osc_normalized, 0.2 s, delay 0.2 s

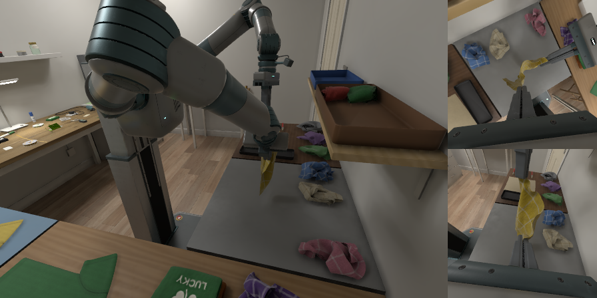R 535 -85 991, -1 67 -74, 100 0 -1, 2. L 510 42 1095, 1 -17 -99, -35 -92 16, 2. Camera 591 -769 1377, -27 85 -46, 96 28 -5

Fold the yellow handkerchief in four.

[0.018, -0.064, 0.045, -0.158, 0.004, -0.004, 1.00, 0.043, 0.029, -0.072, -0.038, -0.041, -0.136, 0.97]
